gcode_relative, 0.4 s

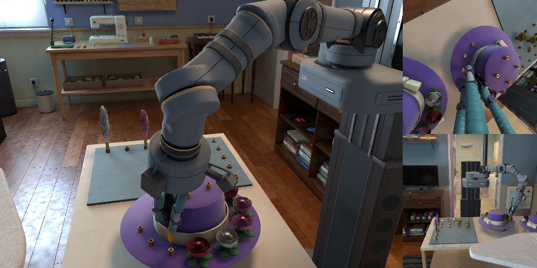R 596 296 917, 7 -34 -94, 19 -92 34, 25. Camera 652 831 1336, -20 -89 -41, -98 22 0

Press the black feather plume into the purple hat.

G91 G1 X0.4 Y1.4 Z-6.1 A0.5 B-0.1 C0.0 S18.4
